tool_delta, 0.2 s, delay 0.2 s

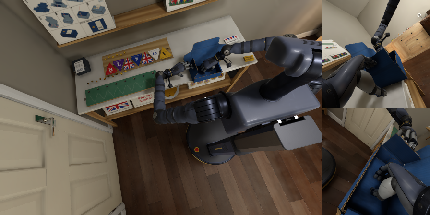R 264 1039 638, -1 100 0, -97 0 -25, 30, tips 15 24 124, 21 69 125, 4 69 125, -13 70 121, -27 72 109. L 98 973 607, 60 75 27, -69 66 -30, 86, tips 15 4 125, 20 -98 126, 4 -96 125, -13 -99 122, -28 -98 106. Base. Camera 1806, -10 94 32, 99 10 0

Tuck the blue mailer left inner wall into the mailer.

R501497507500500500486t501506499i500497500m500498500l500500500 L510477520504503502463t500479500i501517500m500519500r500519500l501519503
